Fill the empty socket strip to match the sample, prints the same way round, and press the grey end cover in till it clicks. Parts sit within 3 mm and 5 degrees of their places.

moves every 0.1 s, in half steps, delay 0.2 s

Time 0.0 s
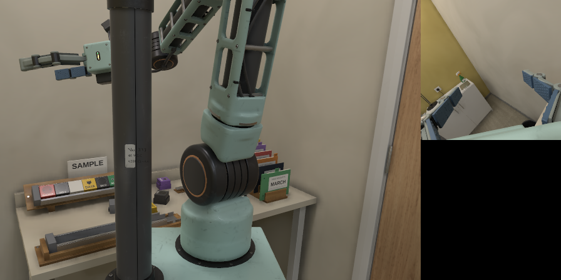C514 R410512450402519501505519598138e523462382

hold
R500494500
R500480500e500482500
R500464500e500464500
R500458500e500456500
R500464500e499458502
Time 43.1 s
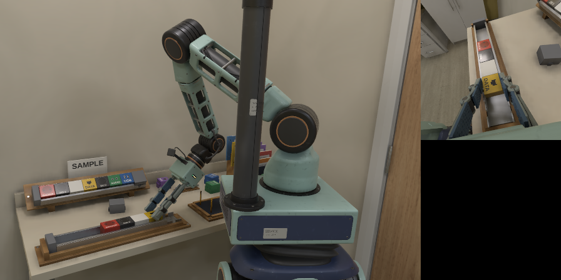C514 R468617498440571463446499584041e488492485

hold
hold
R500500500500500500521
hold
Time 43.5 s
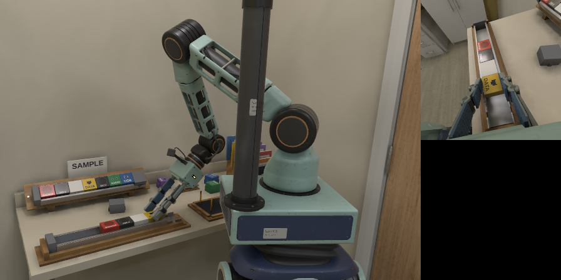C514 R468617497440570463446499584041e488492485

R500498500
hold
hold
hold
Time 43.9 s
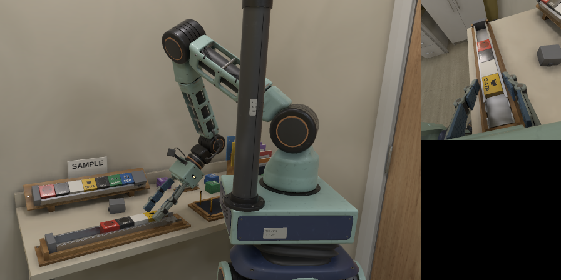C514 R467617497440570463446499584062e488492485

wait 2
R505466504501500498500
R514432514501500496503e534440472
R539428538505500493500e542438479
R563446560509500488505e540456496
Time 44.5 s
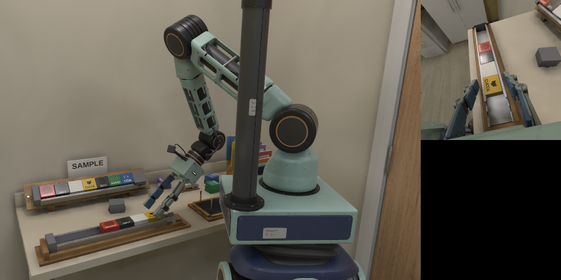C514 R469610499441571463446499584062e492485482

R576456575509500486500e536466507
R580460577510500485500e530476511
R580464579508500484500e527482514
R581464579508500484504e524486515
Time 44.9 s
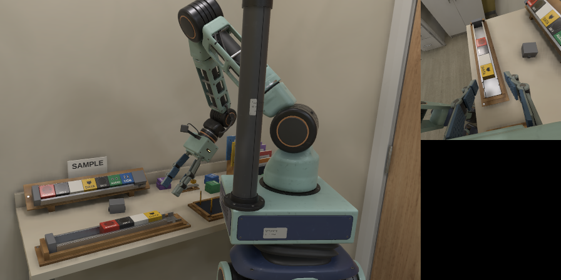C514 R484599513447579468447498584067e500477482

R581462579510500485500e520490514
R582462578511500483500e516492514
R582464578511498483503e514498520
R583464582510498485505e512502524
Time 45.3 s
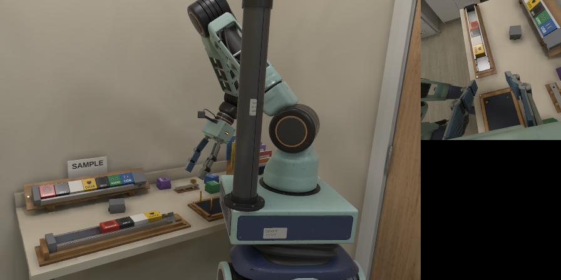C514 R502591529457587474447499585071e505474485

R581466581510500485500e511506528
R580468579510500485503e510508529
R579468581510500485500e511510534
R579468581510500485503e513512539
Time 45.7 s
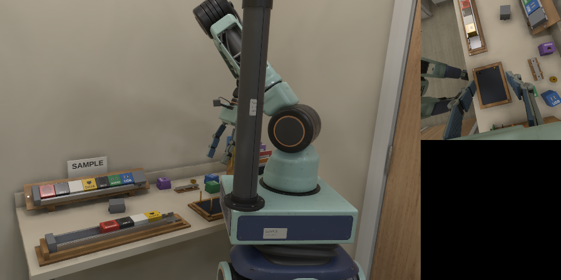C514 R521583546468593480446499584079e508475492

R580470583510500485500e514516542
R578472582512500485503e516520544
R577472584512500485500
R577474586510500485504
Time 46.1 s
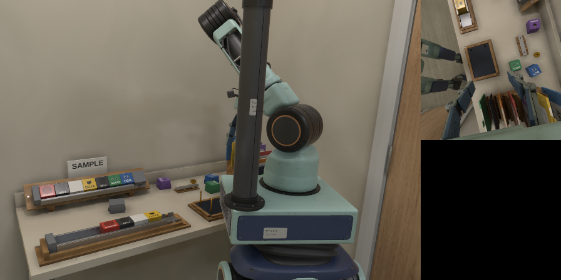C514 R539576564479597487446499584086e512479501

R577478586509500486500
R576482588511500487504
R576482588512502485500e531536554
R575484590512502485504e535540556
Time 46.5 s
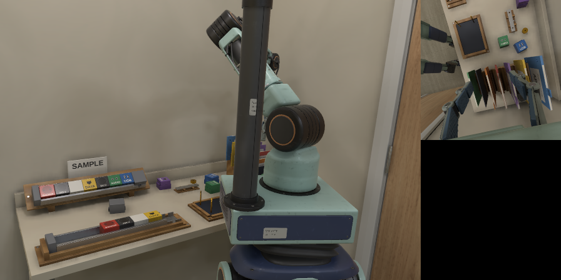C514 R556570583490599493445500584094e519484513

R573488591511500487500e543540557
R570496592511500487504
R550522585509500488500
R523550575507500492503
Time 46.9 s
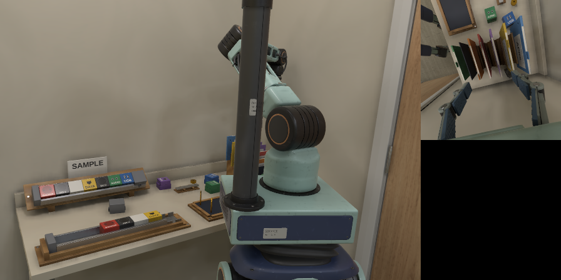C514 R572568602500600500446500584103e528494525

R498572557
R482584542504500500503
R472588534e492556521
R470588534
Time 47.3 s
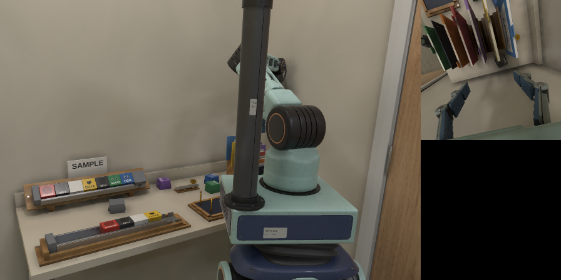C514 R574582614504600502446500584109e534505534

R476578530503500499503
R483562523
R489534513
R496512505
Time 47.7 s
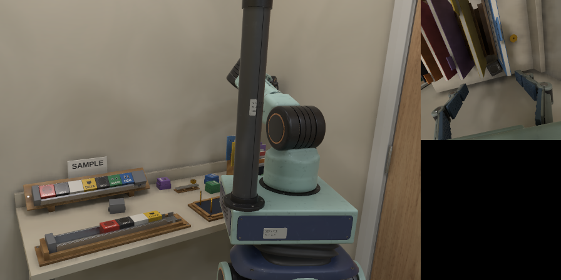C514 R569598621505600503446500584112e534517538

hold
hold
hold
R491506518497498501500
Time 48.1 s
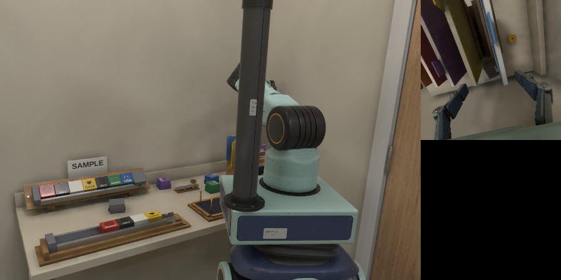C514 R569600622504600503446500584112e534518538

R486514533497498503500
R487530536
R490542526499500504500
R494554515
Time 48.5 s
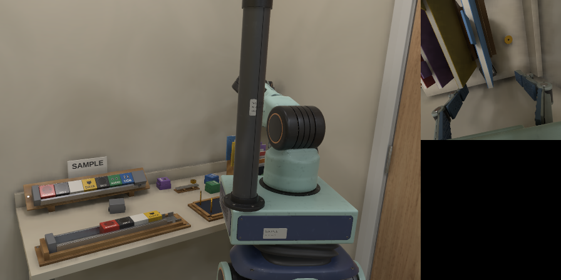C514 R566603627503600501445501584112e541524541

R500562506
R499562502
R500556500
R500548500
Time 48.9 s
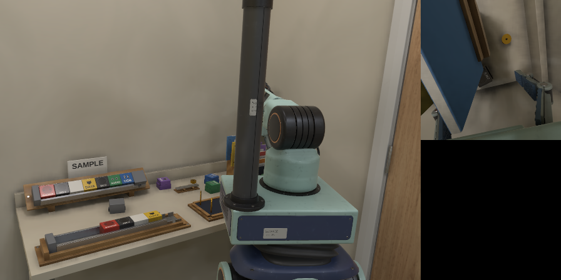C514 R566616629502600501445500583112e546533543

R500536500502500501485
R500516500
R500494500500500500471
R500488500
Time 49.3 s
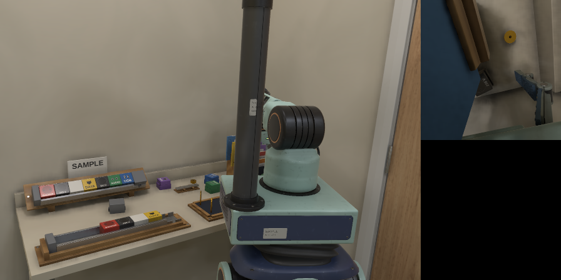C514 R566624629502600502445500583106e546537543

R502492501500500500476
R500494500
R500494500500500500480
R500496500
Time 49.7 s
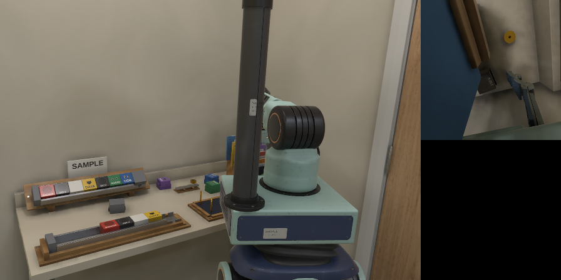C514 R566622629502600501445500583070e546536543

R500498500
hold
R500500500500500500489
hold
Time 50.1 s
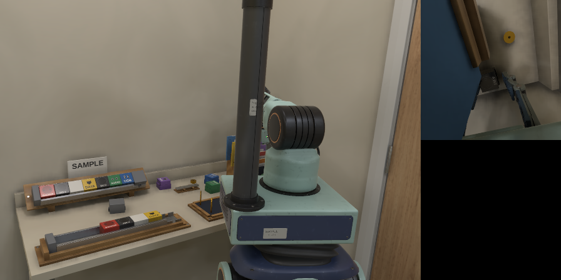C514 R566621629502600501445500583057e546535543

R500500500
hold
R500500500500500500485
hold
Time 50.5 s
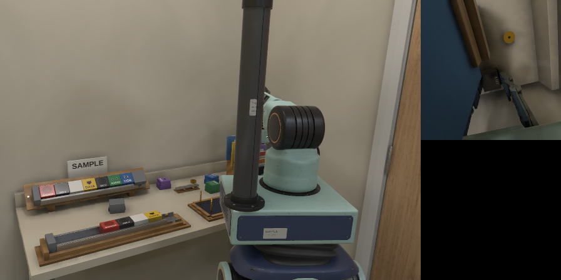C514 R566621629502600501445500583046e546535543

hold
hold
hold
hold
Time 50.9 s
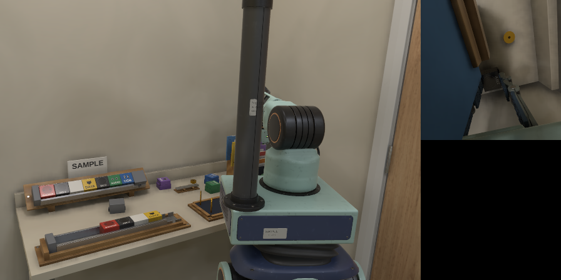C514 R566621629502600501445500583041e546535543

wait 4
R500470500
R502436501501500498500e489468496
R501414498e485460494
R503416493501500498500
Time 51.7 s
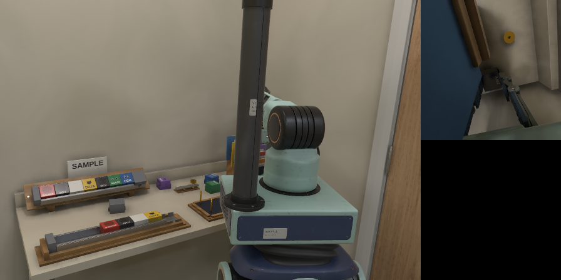C514 R566617629502600502445500583041e544532543

R512416479501500496500
R525412462505500493500
R532408448505500491500
R537408441504498489500
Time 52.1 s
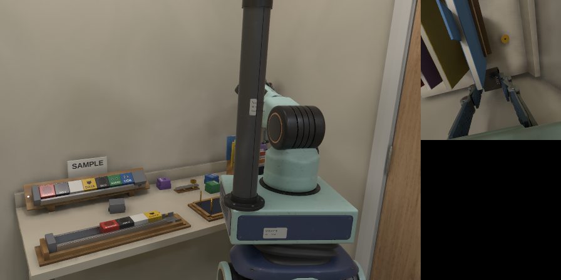C514 R568598626504600504445499584041e536517539

R540408438504498489500e454424451
R538406433503496491500e458428446
R517416425502482494500
R493430416500466496500
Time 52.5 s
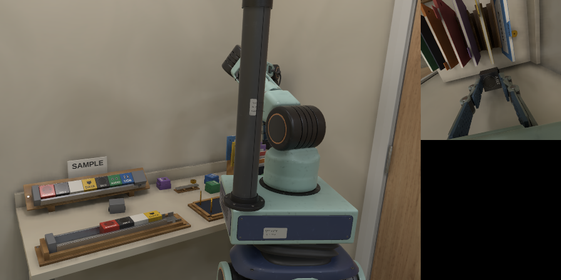C514 R576578613511599509444498583041e526499528

R456458411494448500500
R430484412490432505500e475434424
R418504416487424506500e482446429
R416514417488420504500e489448432
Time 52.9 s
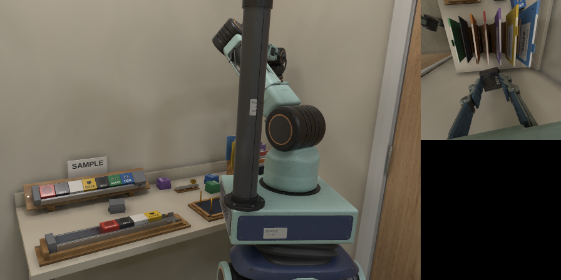C514 R571566595508599512422499563041e519482511

R417522418489420502500e494452431
R420528417491420501500e497456433
R422534418494420500500e504460433
R424536418496418500500e509464437
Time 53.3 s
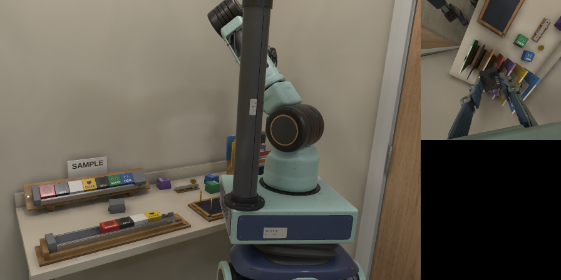C514 R553569577501600506400500509041e517471495

R427538421496420499500
R428542420496420499500
R428544420498420499500
R429544420497420501500
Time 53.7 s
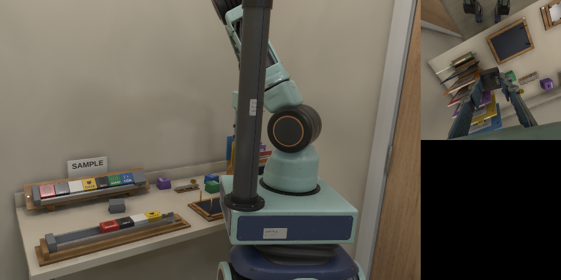C514 R536578560499600503413501450041e519464482

R428544420498418499500e510486467
R429544422500420500500e502490471
R429544420500420500500
R431546421497422501500
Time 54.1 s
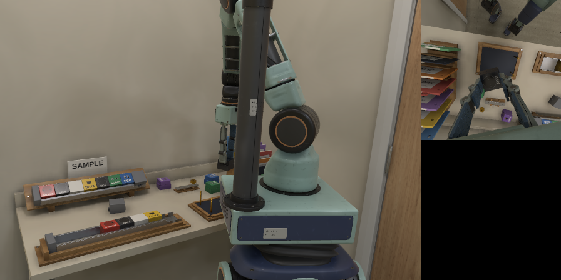C514 R520588543499600501458501409041e521460474

R431546421497420501500
R431546421500422500500
R431554423500428500500e470514493
R436562431499438502500e457524501
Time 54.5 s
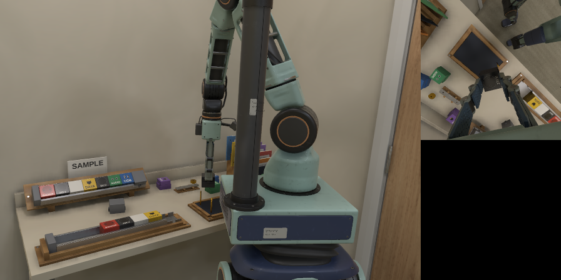C514 R505598526499600500517500401041e520460472

R451562454499462502500e457528512
R468554471499482502500e461528520
R483534487e477518515
Re495506509
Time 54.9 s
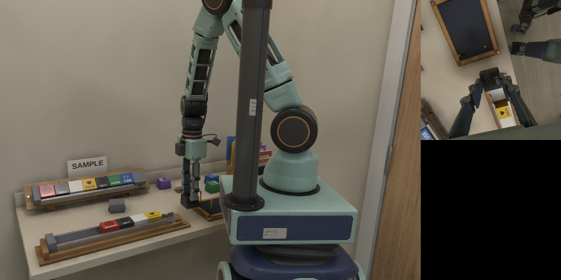C514 R492611513500600500553500415041e510466473

hold
hold
R498502499
R496506499501500498500
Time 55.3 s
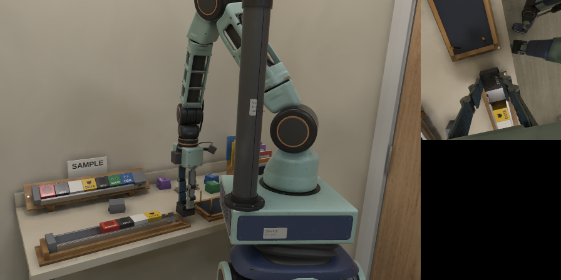C514 R491614513499600500554501416041e509467474

R491510495
R485512490501500498500
R480512486
R478510485
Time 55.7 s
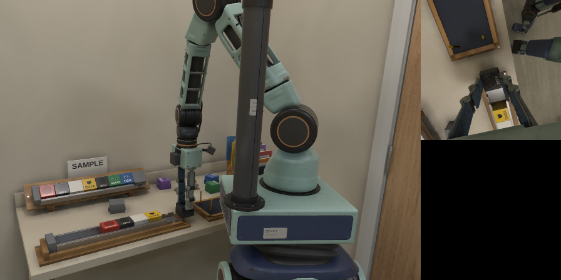C514 R489616512500600500554500416041e507469474

R475506482
R471504481
R467502479
R466502477
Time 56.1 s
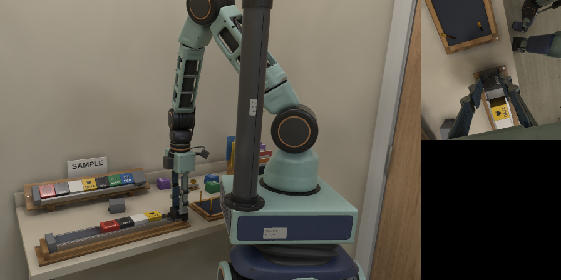C514 R484617508500600500554500416041e504470471

R464502476
R464502476
R464502476499500502500
R464502476499500504500
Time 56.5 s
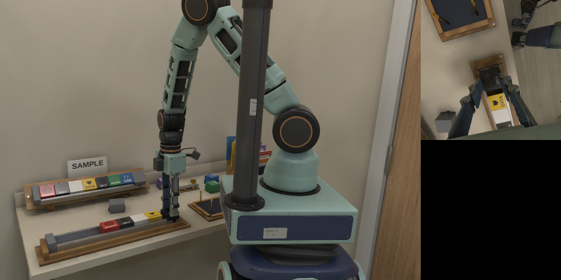C514 R476617504500600500554500416041e501472466

R467500479e488508481
R471500481e489508479
R478500485
R486498491
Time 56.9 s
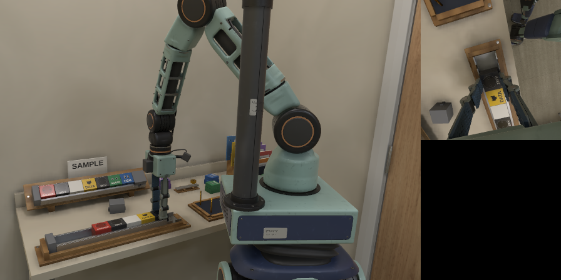C514 R469617499499600500554500416041e498473462

hold
hold
R500500500
hold
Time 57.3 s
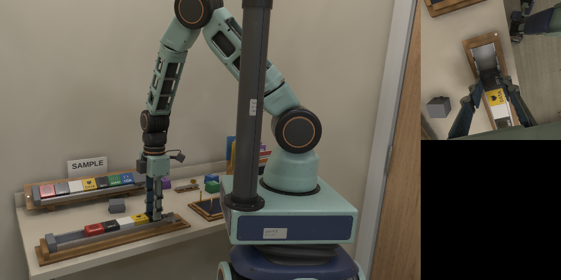C514 R466617497499600500554501416041e498473461

R500500500500500500521
hold
R500498500
hold
hold
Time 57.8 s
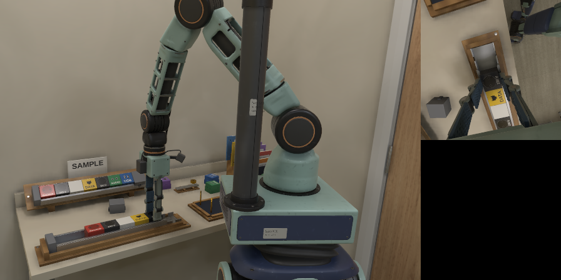C514 R466617497499600500554501416054e498473462

hold
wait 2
R513478522505486493500
R532458546509470488500
R549460574517452483500
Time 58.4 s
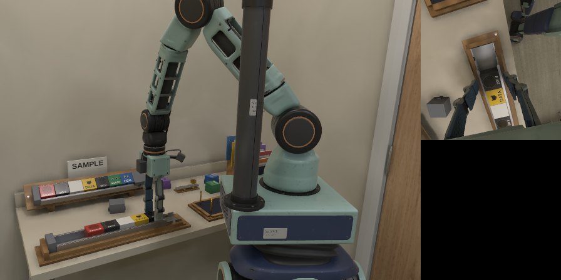C514 R467617498499600500555501416062e499472461

R564478592523438479500
R568486604529432479500e499498491
R570488605532434484500e500498489
R569488607533436487500
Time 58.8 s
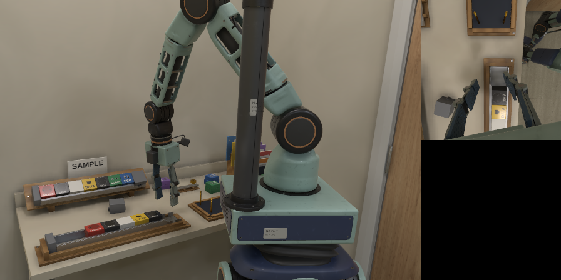C514 R478609514510598515582501443062e502470460

R566492608534438489500
R564498609536438494500
R562500608535440498503
R562502608533444502500
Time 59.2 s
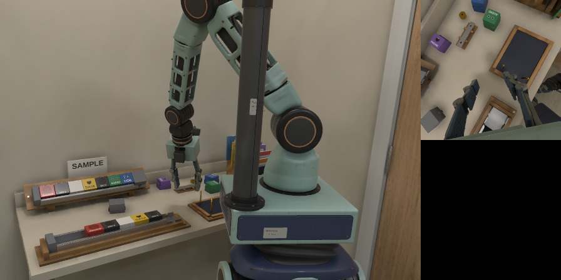C514 R494607537505590542599500488062e501470463

R561506612534444506500e475550602
R559508610533444510500
R557510605530448511500
R545524579522460510500
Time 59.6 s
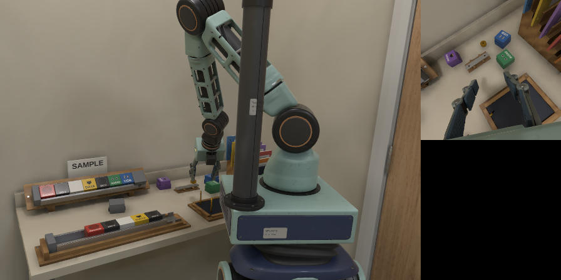C514 R507608561481577560595500531065e498480484

R532534550514474507500
R516524525507486505500
R505508508
R500500500502500501500
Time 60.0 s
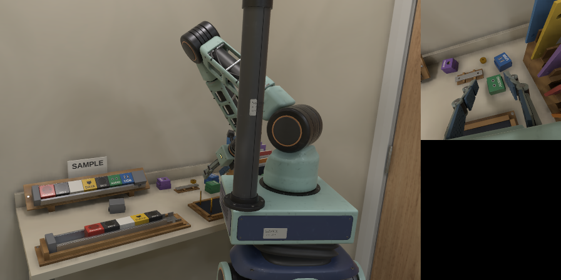C514 R516613575460567562584499555065e499495506

hold
hold
R496516505
R492530510500502500495
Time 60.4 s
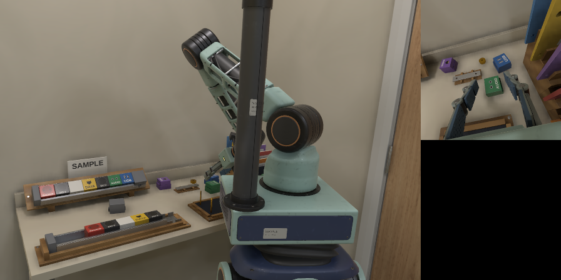C514 R516613576459566563583499556065e499496506

R493534508
R499528504500502500468
R499516502
hold
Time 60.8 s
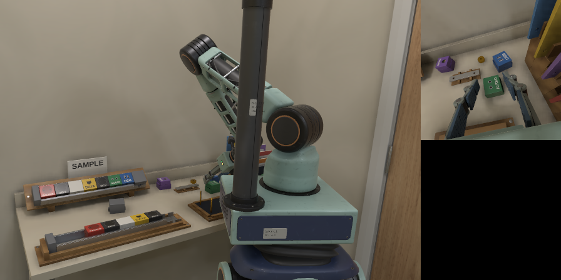C514 R515619577460566563584499555058e497502509

hold
hold
Re489508494
Re472526483
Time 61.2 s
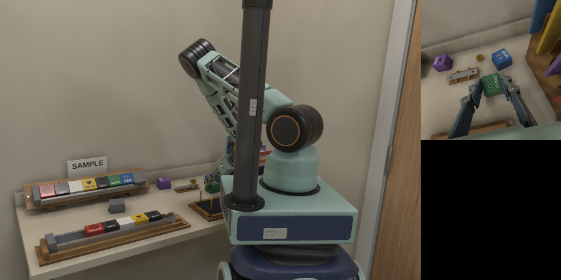C514 R515621577460566563584499554041e497503509

Re459542474
R500500500e454550470
R502496501e458546469
R502466501e478502468
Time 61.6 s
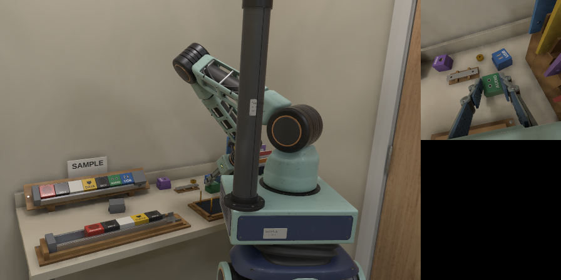C514 R515620577460567563584499555041e489510504

R498430499500502500500e498448461
R485416482493520497500
R472424460488540493500
R462450441482554491500
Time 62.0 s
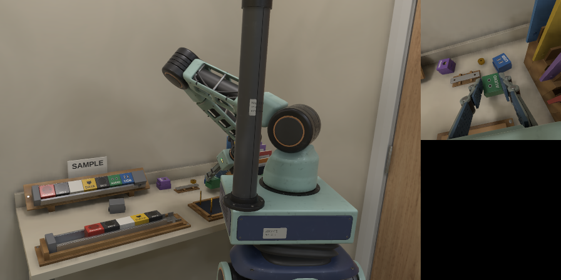C514 R515610577462567563585499552041e487501493

R459476431478564492500
R457492426476568495500
R454492423479570499500
R452488416483570500500
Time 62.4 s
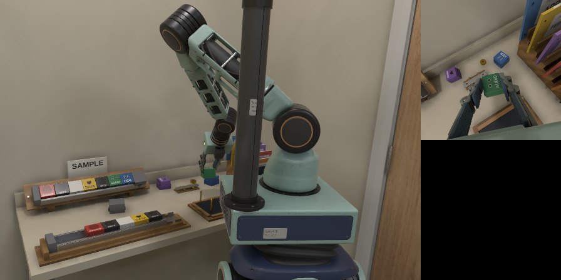C514 R506601565491577563599500514041e493479465

R452488405489572502500
R458488390498570499500
R463488382508568495500
R471490378518564487500
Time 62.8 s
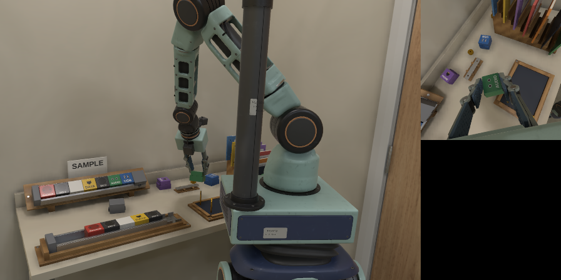C514 R496599546521583551592500461041e497474454

R479496379522560481500
R483526396520550480500
R487562414515540482500
R495580451507522488500
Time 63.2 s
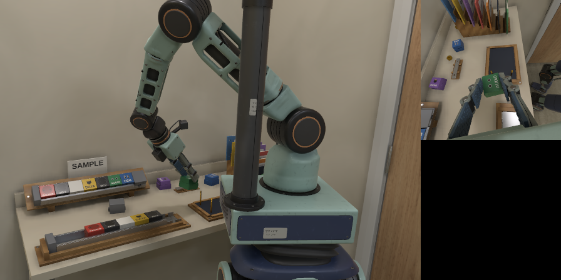C514 R490597520551573545565501424041e488487436

R499576485501508496500
R501550498e480536503
R500520500
R500504500
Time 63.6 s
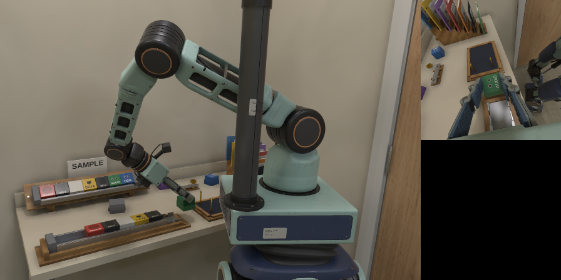C514 R488612511563567541554501416041e479501434

hold
hold
hold
R496506499501500498500
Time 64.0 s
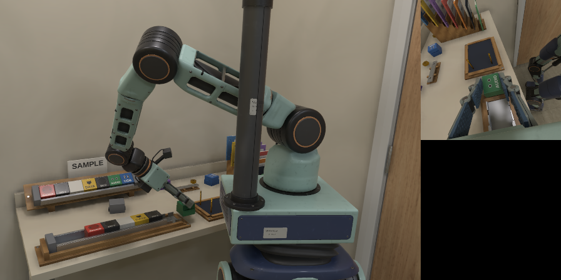C514 R488613511562567541554501416041e479501434

R493512495501500496500
R488516491501500496500
R483514489
R481510487
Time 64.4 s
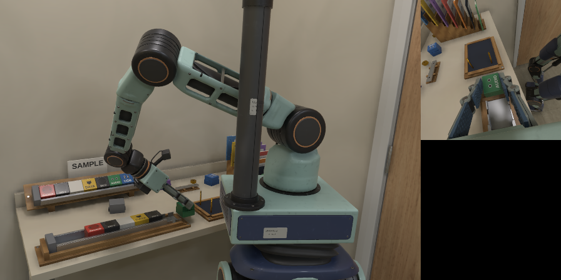C514 R487615511563566541554500416041e477504434

R478510485500500500500
R475508482
R469504480
R466506477
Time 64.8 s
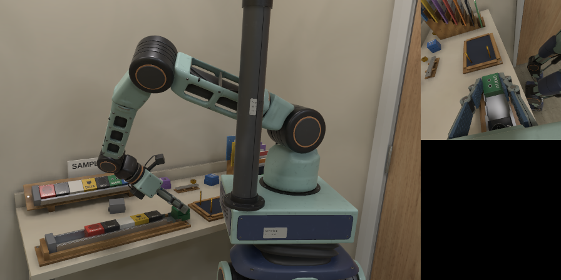C514 R483617508564565541554500416041e476507433

R466506477
R464506476e497516490
R464506476
R462506475497500503500
